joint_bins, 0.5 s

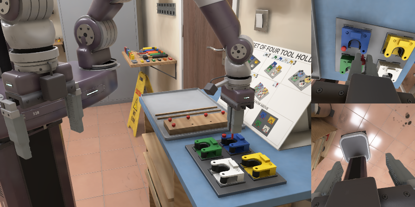R joints -7 -5 23 127 0 35 7, 312 -159 229, 0 0 -100, 0 -100 0, 94. L joints 14 35 30 82 -1 34 36, 477 294 95, 0 1 -100, 76 -65 0, 11. Torso joints 784. Base. Camera 706 -377 444, -56 74 -37, 81 59 -4

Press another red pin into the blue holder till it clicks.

128 128 128 128 128 128 128 255 127 134 129 125 128 125 129 1 128 128 128 128
